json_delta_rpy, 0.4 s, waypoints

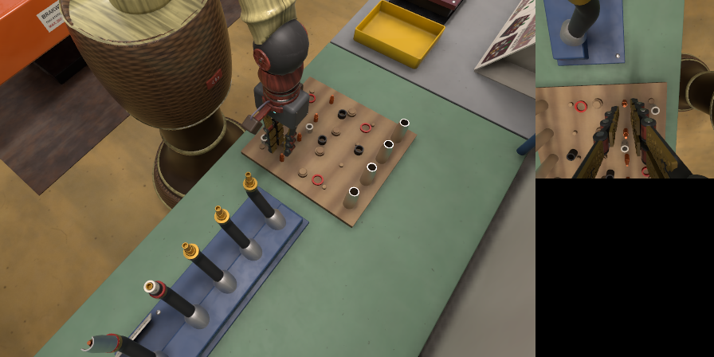R 490 -99 65, 0 -1 -100, -100 5 0, 20. Camera 719 -423 711, -29 33 -90, 82 58 -5

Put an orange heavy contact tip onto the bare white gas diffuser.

{"arm": {"position": {"x": 1.0, "y": -1.6, "z": -42.8}, "rotation": {"roll": 0.2, "pitch": -0.2, "yaw": 0.0}}}
